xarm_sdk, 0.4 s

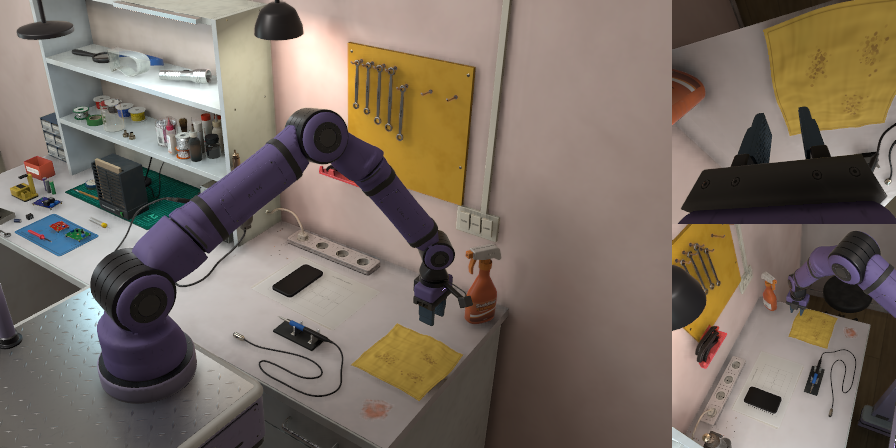R 855 -350 92, 0 -1 -100, -100 0 0, 36. Camera -347 -1043 1167, 66 55 -51, 63 -78 -1
arm.set_servo_cartesian([854.8, -350.3, 92.4, -179.7, -0.4, -90.2])
arm.set_gripper_position(326)

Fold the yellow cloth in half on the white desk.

arm.set_servo_cartesian([862.1, -343.3, 34.3, -179.8, -0.4, -89.7])
